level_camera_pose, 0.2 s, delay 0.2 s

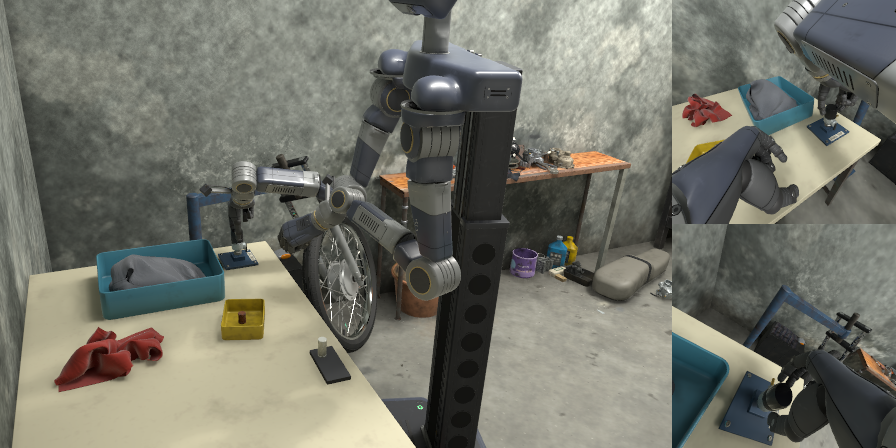R -275 726 1615, 1 100 0, -26 0 97, 43, tips 15 17 124, 24 76 125, 6 76 125, -10 40 62, -22 40 56. L -94 691 1456, -10 86 51, 98 0 20, 21, tips 14 -22 125, 15 -72 125, 6 -43 74, -10 -40 66, -21 -39 59. Base. Camera 1602, 1 39 92, 100 -3 0
R431682654501600500474500597043t500500500i500500500m500500500r500500500l500500500 L477673614490586551598500520021t500500500i500500500m500500500r500500500l500500500 B500500500

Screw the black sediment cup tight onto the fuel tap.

R431682654501600500411501546044m500499500r500500504l500500502 L476673614
